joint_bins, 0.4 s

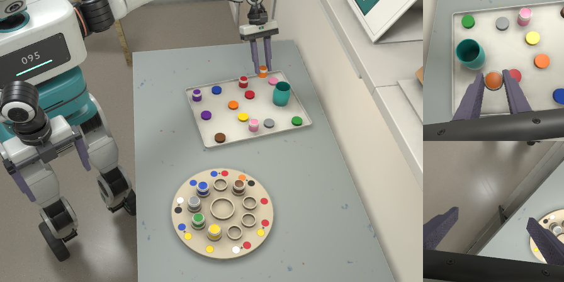R joints 116 25 -95 87 -67 97 -118, 466 -100 313, 0 0 -100, 0 100 0, 128. L joints 113 107 -113 65 -71 72 -63, 317 713 116, 44 -14 -88, -31 -95 0, 34. Torso joints 377. Camera 1108 -157 1123, -49 39 -78, 62 79 1

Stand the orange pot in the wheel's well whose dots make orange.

128 128 128 128 128 128 128 255 115 121 135 181 113 104 194 57 128
